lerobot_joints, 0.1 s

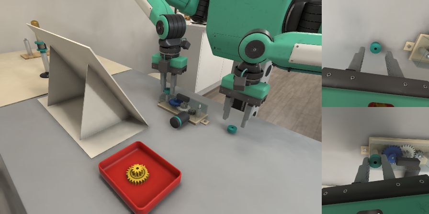R joints 111 18 -119 106 -76 64 63, 518 -26 64, 0 0 -100, -29 96 0, 25. L joints 81 53 -87 121 -96 89 72, 484 221 49, 0 -1 -100, 7 -100 1, 45. Torso joints 562. Base. Camera 960 406 354, -59 -62 -51, -74 68 3
{"right_j1.pos": 111.0, "right_j2.pos": 17.6, "right_j3.pos": -118.9, "right_j4.pos": 105.9, "right_j5.pos": -75.5, "right_j6.pos": 63.8, "right_j7.pos": 62.9, "right_grip.pos": 23, "left_j1.pos": 81.4, "left_j2.pos": 52.9, "left_j3.pos": -86.8, "left_j4.pos": 121.3, "left_j5.pos": -96.5, "left_j6.pos": 89.3, "left_j7.pos": 72.2, "left_grip.pos": 41, "t1.pos": 561.6, "forward.pos": 0.0, "left.pos": 0.0, "turn_left.pos": 0.0}

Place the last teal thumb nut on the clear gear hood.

{"right_j1.pos": 113.3, "right_j2.pos": 16.2, "right_j3.pos": -121.8, "right_j4.pos": 106.0, "right_j5.pos": -73.4, "right_j6.pos": 61.2, "right_j7.pos": 90.2, "right_grip.pos": 0, "left_j1.pos": 81.3, "left_j2.pos": 52.9, "left_j3.pos": -86.8, "left_j4.pos": 121.2, "left_j5.pos": -96.6, "left_j6.pos": 89.2, "left_j7.pos": 72.1, "left_grip.pos": 41, "t1.pos": 562.7, "forward.pos": -0.1, "left.pos": 0.0, "turn_left.pos": 0.0}
